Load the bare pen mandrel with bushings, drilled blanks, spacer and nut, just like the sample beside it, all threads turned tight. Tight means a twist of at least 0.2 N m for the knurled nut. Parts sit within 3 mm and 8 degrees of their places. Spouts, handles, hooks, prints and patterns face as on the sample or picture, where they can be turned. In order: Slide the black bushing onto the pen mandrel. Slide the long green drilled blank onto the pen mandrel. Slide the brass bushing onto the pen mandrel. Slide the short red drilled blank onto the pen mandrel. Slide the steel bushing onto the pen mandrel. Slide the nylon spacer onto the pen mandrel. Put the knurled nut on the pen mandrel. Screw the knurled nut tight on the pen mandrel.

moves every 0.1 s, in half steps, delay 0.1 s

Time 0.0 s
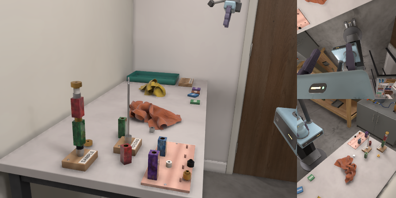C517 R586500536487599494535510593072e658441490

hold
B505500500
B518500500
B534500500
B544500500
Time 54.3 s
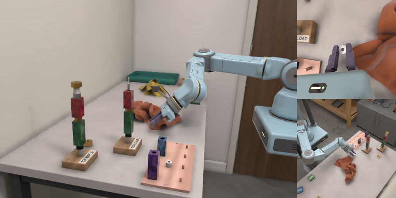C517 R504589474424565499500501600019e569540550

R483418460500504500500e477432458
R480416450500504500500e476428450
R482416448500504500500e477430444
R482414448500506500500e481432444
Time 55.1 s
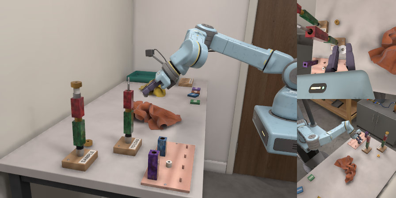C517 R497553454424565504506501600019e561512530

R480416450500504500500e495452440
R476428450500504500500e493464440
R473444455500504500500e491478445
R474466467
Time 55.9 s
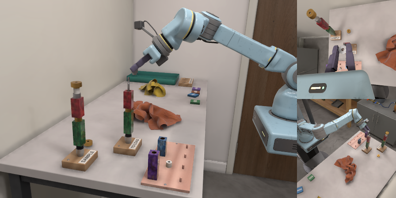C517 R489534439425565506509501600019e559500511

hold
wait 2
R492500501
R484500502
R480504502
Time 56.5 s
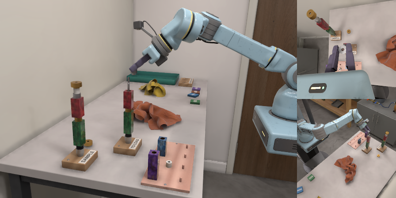C517 R487534439425565506509501600019e559500510

R480506500
R488508499
R496510500e494514503
R500512502
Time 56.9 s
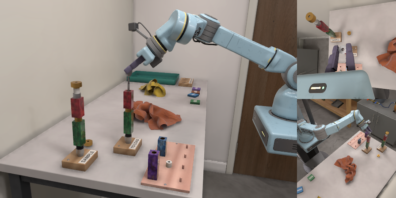C517 R484535439425565506509501600019e558502509

R500514502
R500516502494500501500
R500520504490500501500
R500522504
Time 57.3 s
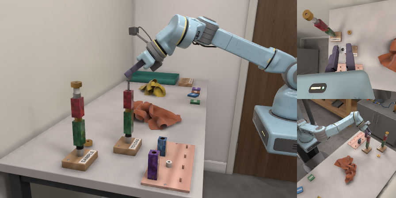C517 R484539440424565505509504599019e557505511

R500522502
R500518500506500499500
R500510498510500499500
R500504498
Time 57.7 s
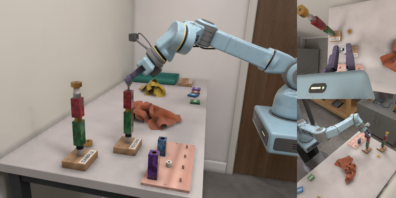C517 R484543440424565505509503600019e556507512

hold
hold
hold
R500508500e496510500
R500516500e494516501
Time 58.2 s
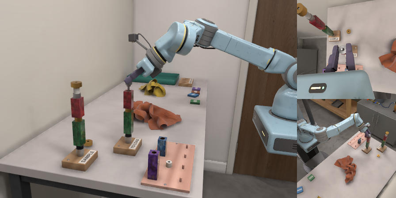C517 R484543440425565506509501600019e556507510

R500518500
R500516500
R500514500
R500512500
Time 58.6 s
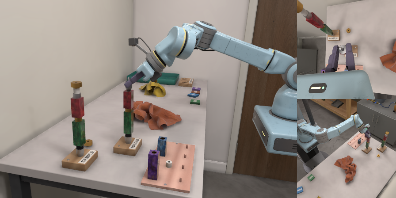C517 R484546439425565506509501600019e555509511

R500508500
R500506500
R500504500
hold
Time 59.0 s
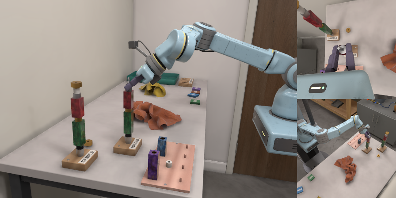C517 R484548440424565506509501600019e555510511

hold
R500502500
R500500502500500500511
hold
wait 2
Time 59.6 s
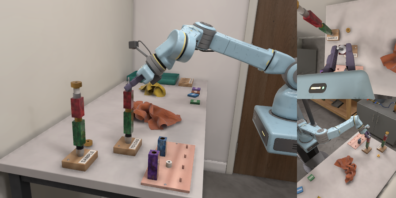C517 R484548440424565506509501600027e555510511

R502498500
R510498503
R525496503
R546494499e509482509
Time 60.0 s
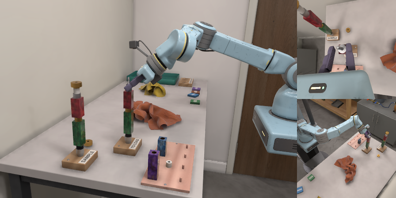C517 R485548440424565506509501600030e555509511

R563498491500498500500e511476509
R564518478500490500500e505492507
R557542469502482500500e495518505
R547564458502476500500e486542500
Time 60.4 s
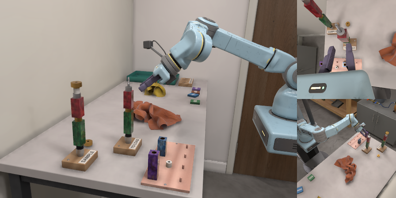C517 R497549438424565504506501600030e557506514

R546574448500472500500e481554496
R546578444498470500500e479564492
R546578446500470500500e479570492
R544580446500470500500
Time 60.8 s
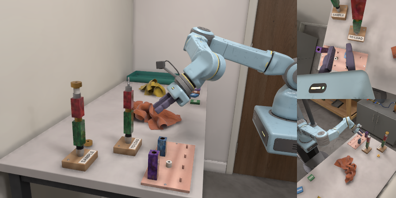C517 R507563428424565489486501599030e554517513

R544578448500472500500
R539574455500478502500e487564479
R534566462498486502500e489560475
R523550475e492546483
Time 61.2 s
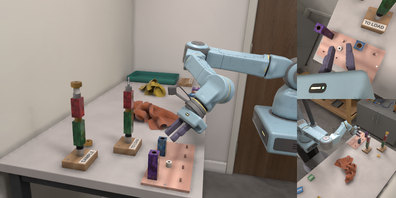C517 R516580417427564474467500594030e550531509

R514528486e496526482
R505516495e497512492
Re500500496
hold
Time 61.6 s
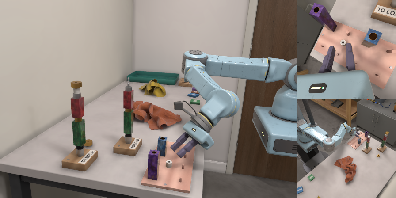C517 R520588413428564472465501594030e549538506

hold
hold
hold
hold
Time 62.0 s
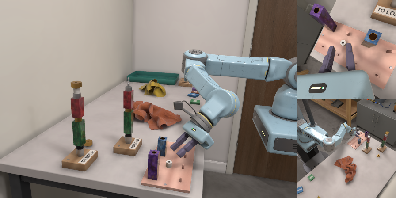C517 R520588413428564472465501594030e549537506

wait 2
R492510497500500500497
R485522492502500500495
R480530488e497530490
R478532486
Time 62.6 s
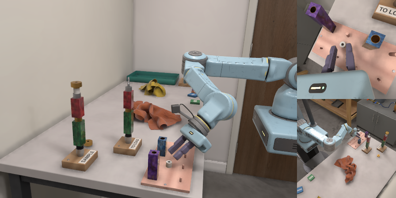C517 R518591412428564473465500594025e549539505

R483528490
R491520491
R496510496
hold
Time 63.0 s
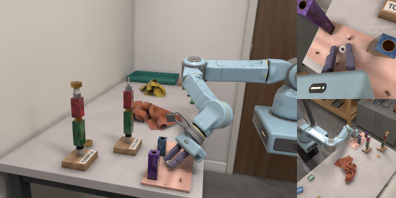C517 R515596410428564473465500594025e548544503

hold
R500500500498500498475
hold
R500500500500500500500
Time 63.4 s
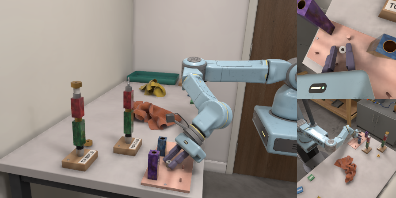C517 R514597410428564472465501594021e548545503

hold
hold
hold
hold
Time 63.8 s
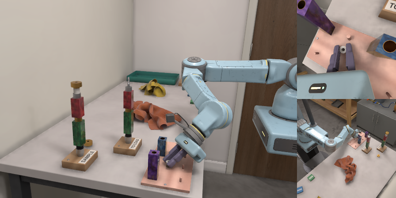C517 R514596410428564472465501594016e548545503

hold
R500486500
R500468502500502500500
R495444507500508500500
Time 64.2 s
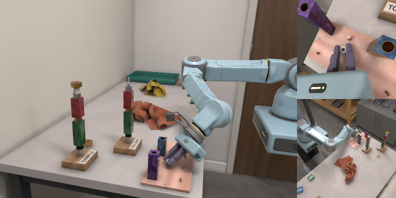C517 R514594410428564473465501594015e548544503

R488426514500514500500e502444500
R475412529500518500500e507434507
R465408542500522500500e510428519
R459406549500522500500e514426520
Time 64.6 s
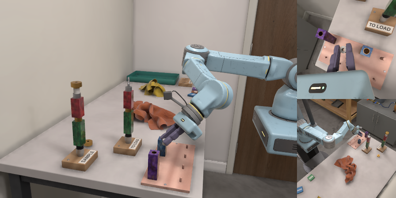C517 R511578414426564480475501597015e549532504

R459408547500522500500e516428518
R459410549500522500500e520430516
R459406549500522500500e522432514
R459406549500522500500e521438508
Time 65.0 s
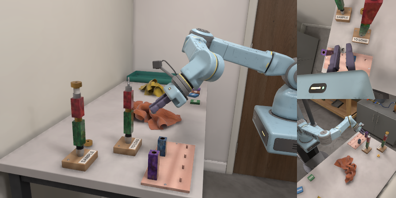C517 R502558425424564493492501600015e552516508

R457408547500522500500e523438507
R457420545502518500500e519454504
R457430543500516500500e515468504
R462456533500510500500e507486505
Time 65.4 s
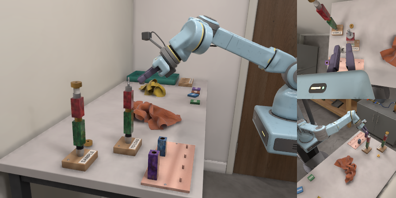C517 R493539435424565504506501600015e557504510

R470478522e500500504
R483496510
hold
hold
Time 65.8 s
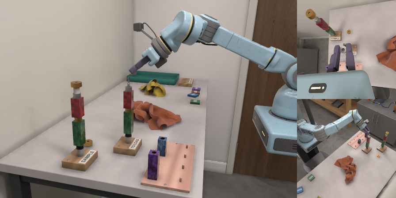C517 R488535439424565506509501600015e558503511

hold
hold
hold
R502502498
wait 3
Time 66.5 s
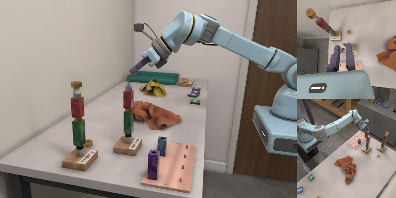C517 R488535439424565506509501600015e558503511

R492500501
R484502502
R482504500
R484506500
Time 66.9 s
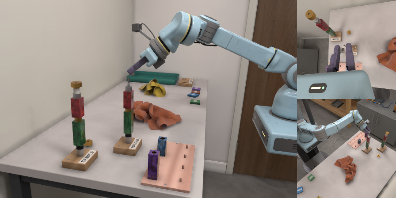C517 R486536439424565506509501600015e557503510

R490508501
R496510502
R500512500
R500512500
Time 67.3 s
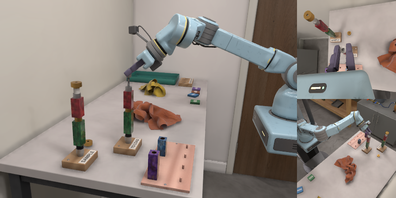C517 R484538439424565506509501600015e557505510

R500518502494500501500e495520511
R500522504488500501500
R498524504
R500520502
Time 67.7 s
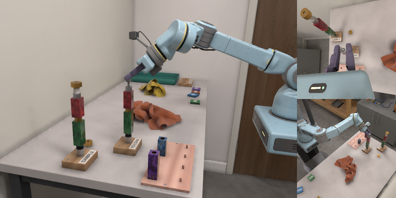C517 R484541439423564503509506599015e556509512

R500518500506500499500
R500510498510500499500
R500508498508500499500
R500508500504500500500
